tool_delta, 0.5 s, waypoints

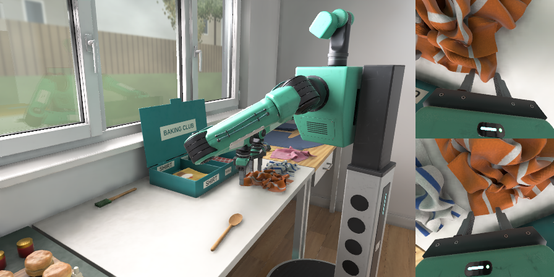R 256 525 1424, 1 100 1, -78 1 -62, 51. L 168 524 1272, 0 100 0, -30 0 -95, 45. Base. Camera 543, 0 24 97, 100 0 0

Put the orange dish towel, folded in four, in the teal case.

R500500501 L500500501500500500497 B500500500
